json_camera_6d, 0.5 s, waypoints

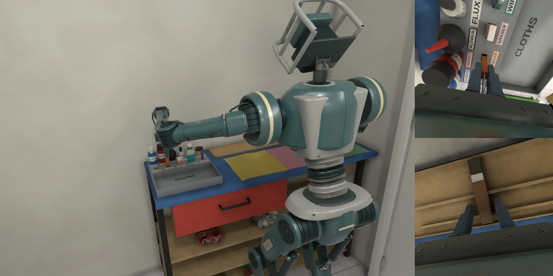R 559 -18 1720, -5 75 66, 95 -17 27, 40. L -199 78 1388, 6 93 37, 31 34 -89, 11. Base. Camera 685, -6 -93 -37
{"right": {"position": [0.559, -0.018, 1.720], "rotation": [-0.315, -0.634, 0.706, 0.948, -0.173, 0.268], "gripper": 0.040}, "left": {"position": [-0.199, 0.078, 1.388], "rotation": [0.949, -0.171, 0.263, 0.307, 0.339, -0.889], "gripper": 0.011}, "base": [0.000, 0.000, 0.000]}

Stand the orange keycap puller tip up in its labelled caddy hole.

{"right": {"position": [0.559, -0.018, 1.720], "rotation": [-0.315, -0.634, 0.706, 0.948, -0.173, 0.268], "gripper": 0.040}, "left": {"position": [-0.198, 0.089, 1.392], "rotation": [0.949, -0.171, 0.263, 0.308, 0.338, -0.889], "gripper": 0.009}, "base": [0.000, 0.000, 0.000]}
